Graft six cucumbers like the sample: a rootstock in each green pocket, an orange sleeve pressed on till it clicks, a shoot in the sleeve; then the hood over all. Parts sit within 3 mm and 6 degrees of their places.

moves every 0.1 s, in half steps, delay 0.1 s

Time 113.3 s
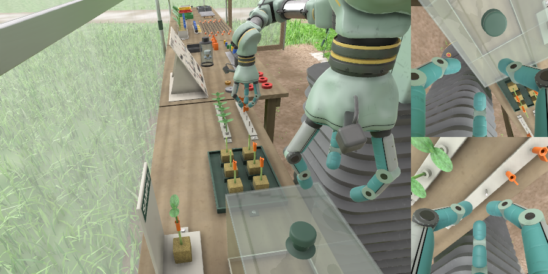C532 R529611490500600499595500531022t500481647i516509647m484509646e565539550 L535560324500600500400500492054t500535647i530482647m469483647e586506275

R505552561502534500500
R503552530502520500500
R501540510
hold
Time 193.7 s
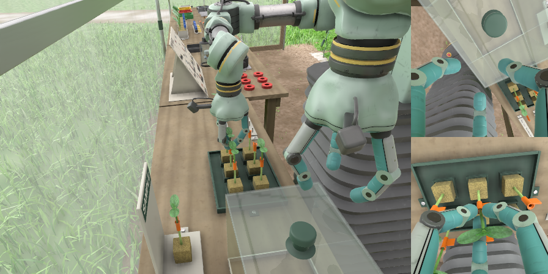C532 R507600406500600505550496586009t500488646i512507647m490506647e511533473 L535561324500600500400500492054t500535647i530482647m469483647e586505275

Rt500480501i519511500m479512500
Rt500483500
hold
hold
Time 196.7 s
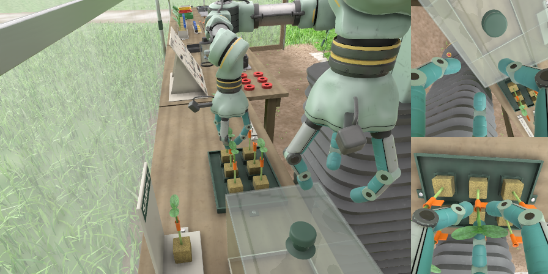C532 R508599407500600500538500593019t500483646i515509647m485508647e511533477 L535561324500600500400500492054t500535647i530482647m469483647e586505275

Rt500505500i496498500m505498500
Rt500505500i496498500m505497500
Rt500505500i495497500m505497500
Rt500505500i495497500m505497500
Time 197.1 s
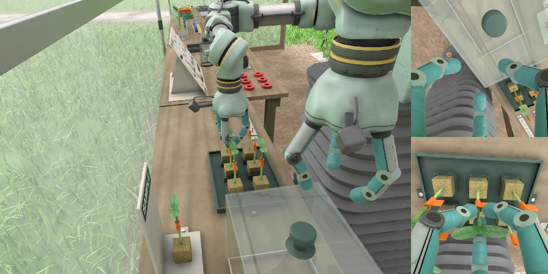C532 R508599407500600500538500593009t500488646i512507647m490506647e511533477 L535561324500600500400500492054t500535647i530482647m469483647e586505275

Rt500505500i495497500m505497500
Rt500499500i497498500m501499500
Rt500503498i495497497m505496496
hold
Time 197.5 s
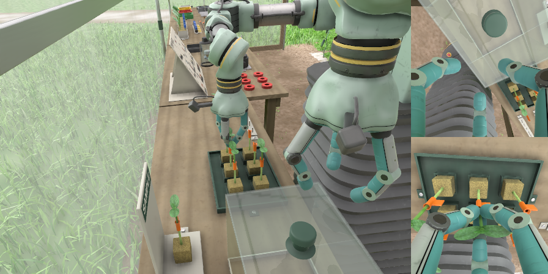C532 R508599407500600500538500593001t500492647i508504648m493504648e511533477 L535561324500600500400500492054t500535647i530482647m469483647e586505275

Rt500505498i496498497
Rt500504498m505498497
R502496500500506500500
R502496500500514500500
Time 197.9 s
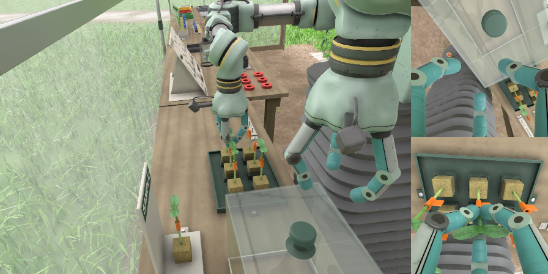C532 R508599407500600500538500593000t500492647i507504647m493504647e511533477 L535561324500600500400500492054t500535647i530482647m469483647e586505275

R502498500500514500500
R502502502
R502502502
hold
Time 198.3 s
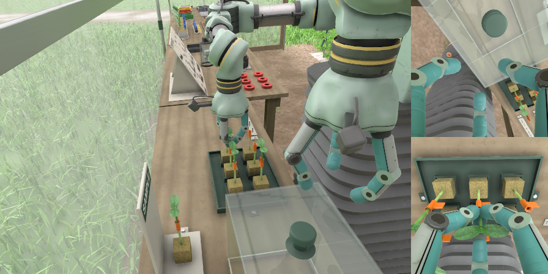C532 R508599407500600500544500590000t500492647i508504647m494504647e511533477 L535561324500600500400500492054t500535647i530482647m469483647e586505275

hold
Rt500502499i498499499m502498499
Rt500501500i499500500m501500500
Rt500499500i501501500m499501500
Rt500497500i503501500m498501500
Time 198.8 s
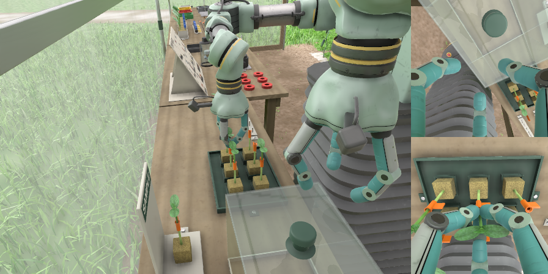C532 R508599407500600500544500590001t500492647i508504647m493504647e511533477 L535561324500600500400500492054t500535647i530482647m469483647e586505275

Rt500496500i504502500m497502500
Rt500492500i506504500m493504500
Rt500485500i512507500m486507500
Rt500481500i518511500m481511500
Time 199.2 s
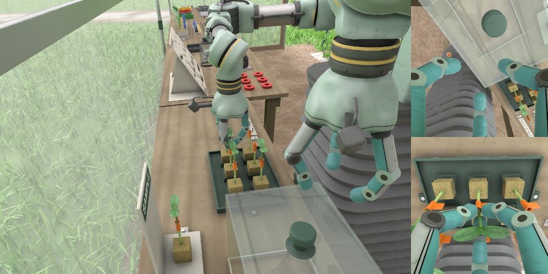C532 R507600407500600500544500590007t500488647i510506647m491506647e511534477 L535561324500600500400500492054t500535647i530482647m469483647e586505275

Rt500480500i518511500m481511500
hold
Rm493504500
hold
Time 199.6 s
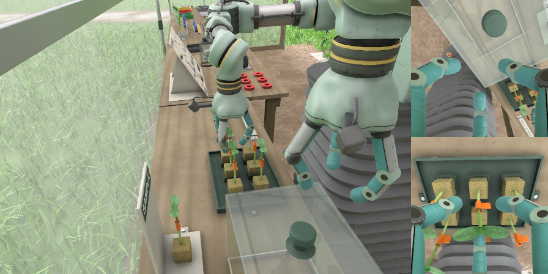C532 R508600407500600500544500590048t500467647i527516647m473516647e511534477 L535561324500600500400500492054t500535647i530482647m469483647e586505275

hold
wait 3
R498492502500494500500
R494486503500490500500
R494472503
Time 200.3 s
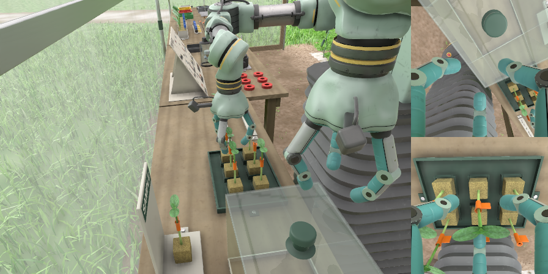C532 R507599407500600500543500590058t500463647i532519647m468519647e511533477 L535561324500600500400500492054t500535647i530482647m469483647e586505275

R498458504
R501438508500504500500
R503428516498512500500
R502446544500524500500
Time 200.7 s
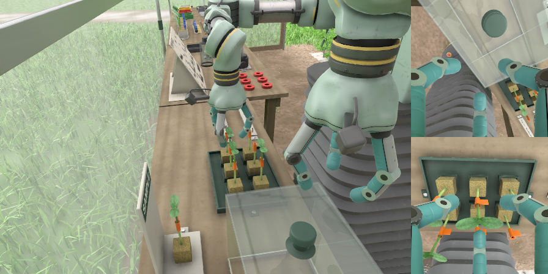C532 R506593408500600500541500591058t500463647i532519647m468519647e511528477 L535561324500600500400500492054t500535647i530482647m469483647e586505275

R502476570500534500500
R502502591500540500500
R502516595500542500500
R502520595500544500500
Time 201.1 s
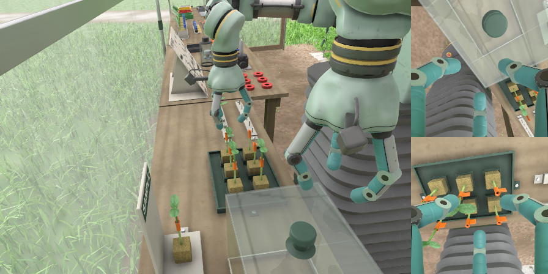C532 R506586418500600500557500582058t500463647i532519647m468519647e513525488 L535561324500600500400500492054t500535647i530482647m469483647e586505275

R502522593500544500500
R502520591500544500500
R502520591500542500500
R502520593500542500500
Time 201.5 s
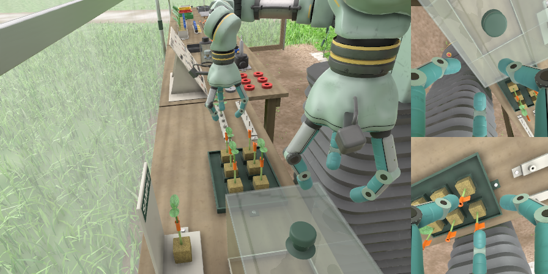C532 R506591435500600500578500563058t500463647i532519647m468519647e519529504 L535561324500600500400500492054t500535647i530482647m469483647e586505275

R502522593500542500500
R502522593500542500500
R502520593500542500500
R502520593500542500500
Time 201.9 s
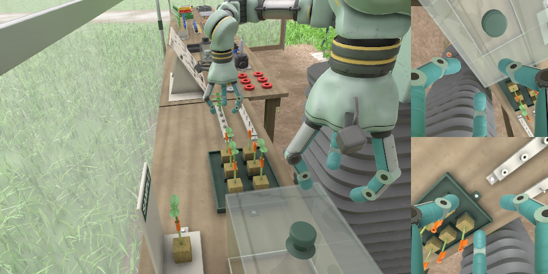C532 R506595452500600500592500540058t500463647i532519647m468519647e527533519 L535561324500600500400500492054t500535647i530482647m469483647e586505275

R502520593502544500500
R502522591502544500500
R502520591500542500500
R502520591500542500500
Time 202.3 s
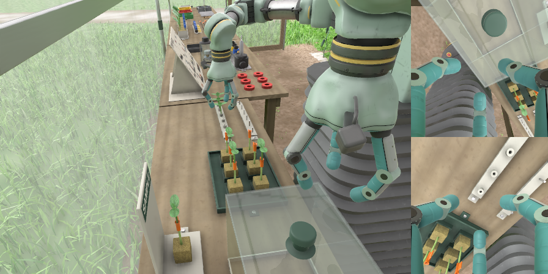C532 R506599469500600500599500513058t500463647i532519647m468519647e538536532 L535560324500600500400500492054t500535647i530482647m469483647e586505275

R502520593500542500500
R502522593500542500500
R502522591500542500500
R503528587500542500500
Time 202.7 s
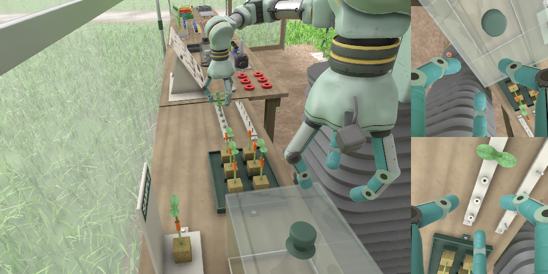C532 R506603486500600500599500486058t500463647i532519647m468519647e549538541 L535560324500600500400500492054t500535647i530482647m469483647e586505275

R501538578502542500500
R502556552502534500500
R502570526502524500500
R501568506500514500500
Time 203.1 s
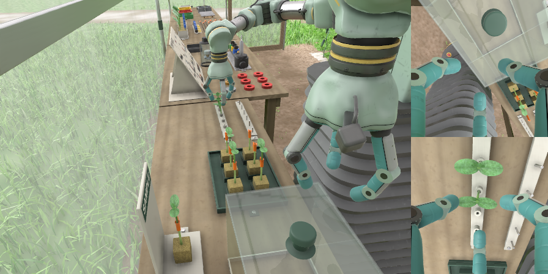C532 R506609499500600500593500463058t500463647i532519647m468519647e558541547 L535560324500600500400500492054t500535647i530482647m469483647e586505275

R502554500
R502530498
hold
hold
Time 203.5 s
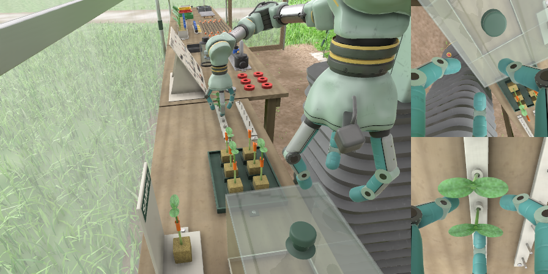C532 R506622501501600500589499455058t500463647i532519647m468519647e558545546 L535561324500600500400500492054t500535647i530482647m469483647e586505275

hold
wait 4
R500498498
hold
hold
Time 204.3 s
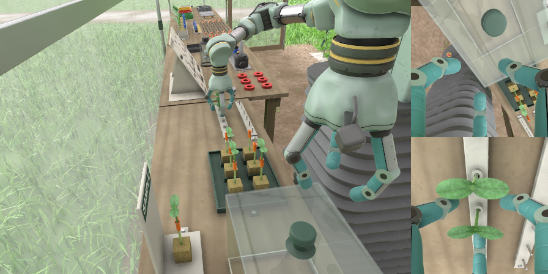C532 R506622501500600500589500455058t500463647i532519647m468519647e557545546 L535560324500600500400500492054t500535647i530482647m469483647e586505275

hold
R502496498t500505500i496497500m504497500
Ri495497500m505497500
R500496496500500502500t500505500
Rt500505500i495497500m505497500
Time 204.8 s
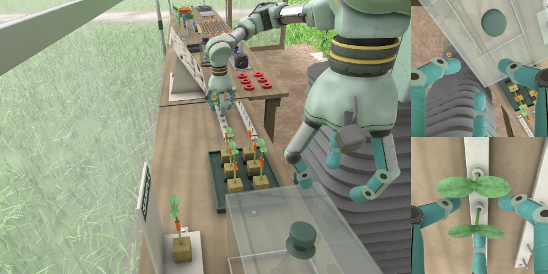C532 R506622501500600500589500455052t500466647i529517647m471517647e557545546 L535560324500600500400500492054t500535647i530482647m469483647e586505275

Rt500505500i495497500m505497500
Rt500505500i495497500m505497500
Rt500505500i495497500m505497500
Rt500505500i495497500m505497500
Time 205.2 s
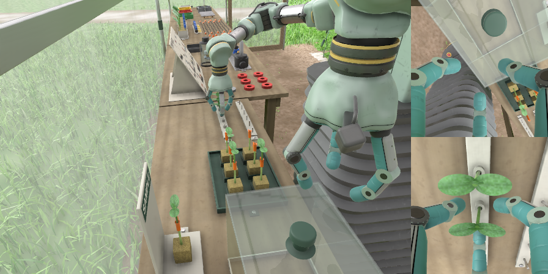C532 R506622500500600500589500455039t500472647i524514647m476514647e557545546 L535560324500600500400500492054t500535647i530482647m469483647e586505275

Rt500505500i495497500m505497500
Rt500505500i495497500m505497500
Rt500505500i495497500m505497500
Rt500505500i495497500m505497500
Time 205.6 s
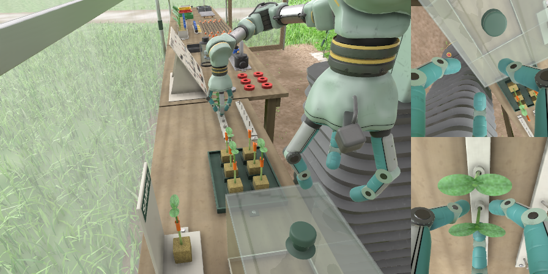C532 R506622500500600500589500455027t500478647i518511647m482511647e557545546 L535560324500600500400500492054t500535647i530482647m469483647e586505275

Rt500505500i495497500m505497500
Rt500505500i495497500m505497500
Rt500505500i495497500m505497500
Rt500505500i495497500m505497500
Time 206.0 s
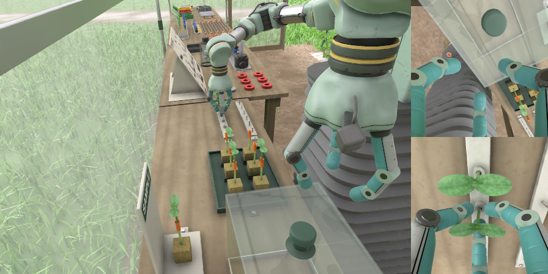C532 R506622500500600500589500455015t500484647i513508647m487507647e557545546 L535560324500600500400500492054t500535647i530482647m469483647e586505275

Rt500505500i495497500m505497500
Rt500505500i494497499m506497499
Rt500505500i495497499m505497499
Rt500501500i498499499m502499499
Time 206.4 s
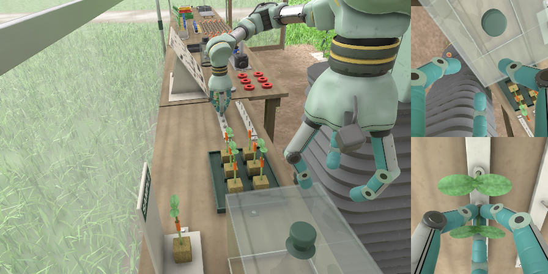C532 R506622500500600500589500455004t500489647i508505647m492505647e557545546 L535560324500600500400500492054t500535647i530482647m469483647e586505275

Rt500503498i495497497m505497497
Rt500503497
hold
hold
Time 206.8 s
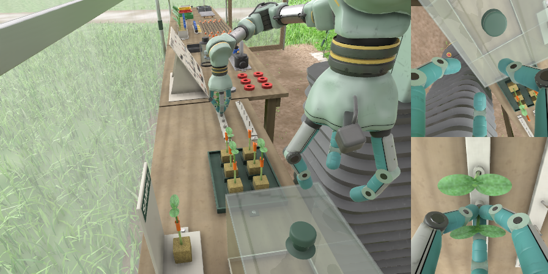C532 R506622500500600500589500455000t500491647i506504647m494504647e557545546 L535560324500600500400500492054t500535647i530482647m469483647e586505275

hold
R502484500
R502468500500498500500
R502446494500492500500
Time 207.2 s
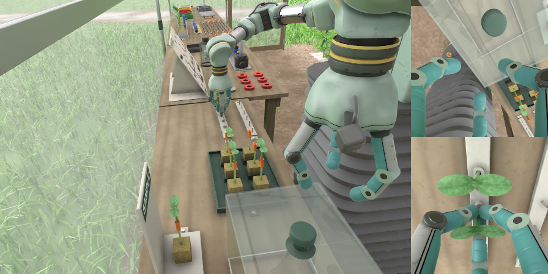C532 R506621500500600500589500455000t500490646i506504647m494504647e557545546 L535560324500600500400500492054t500535647i530482647m469483647e586505275

R507434485500484500500
R512434457500474500500
R516446431500464500500
R520460409500458500500
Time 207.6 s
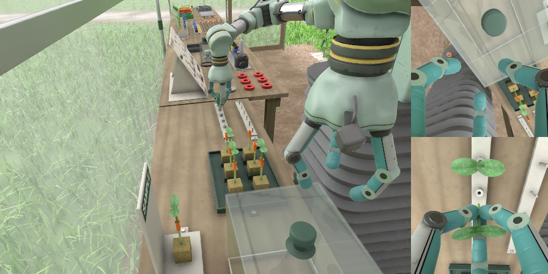C532 R506611497499600500593501463000t500490646i506504647m494504647e557541546 L535560324500600500400500492054t500535647i530482647m469483647e586505275

R522470404500456500500
R522474402500456500500
R522474404500456498500
R522472404500454498500
